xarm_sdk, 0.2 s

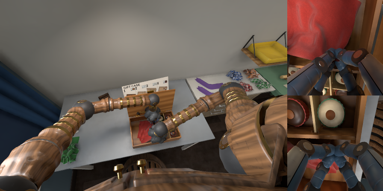R 316 -154 85, 10 0 -99, -69 72 -7, 2, tips 0 -12 176, 9 0 175, -2 9 175, -12 -1 175. L 445 -155 92, -14 0 -99, 71 69 -10, 6, tips 0 11 180, 9 0 183, -3 -15 181, -14 -2 182. Base. Camera 107 -16 1010, 55 -11 -83, -19 -98 0
right.set_servo_cartesian([316.0, -153.6, 84.6, -175.7, 4.2, -135.7])
right.set_gripper_position(7)
right.move_thumb(0.0, -12.0, 176.0)
right.move_index(8.8, -0.3, 175.0)
right.move_middle(-1.7, 9.3, 175.5)
right.move_ring(-12.0, -0.7, 175.2)
left.set_servo_cartesian([445.2, -155.5, 92.3, -174.3, -5.5, 133.7])
left.set_gripper_position(26)
left.move_thumb(0.0, 10.7, 179.7)
left.move_index(8.7, 0.4, 183.2)
left.move_middle(-3.0, -14.8, 180.9)
left.move_ring(-13.9, -2.0, 181.6)
base.move(0.0, 0.0, 0.0)

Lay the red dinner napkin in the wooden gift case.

right.set_servo_cartesian([316.2, -153.2, 84.9, -175.7, 4.2, -135.7])
right.set_gripper_position(0)
right.move_thumb(0.0, -5.8, 171.9)
right.move_index(-1.2, 0.0, 168.3)
right.move_middle(0.2, -1.6, 168.1)
right.move_ring(-1.5, 0.0, 168.7)
left.set_servo_cartesian([445.4, -154.8, 92.0, -174.4, -5.5, 133.7])
left.set_gripper_position(0)
left.move_thumb(0.0, -3.3, 171.2)
left.move_index(-16.8, 0.4, 168.8)
left.move_middle(-0.2, 7.9, 166.7)
left.move_ring(10.1, 0.0, 166.6)
base.move(0.0, -0.1, 0.0)
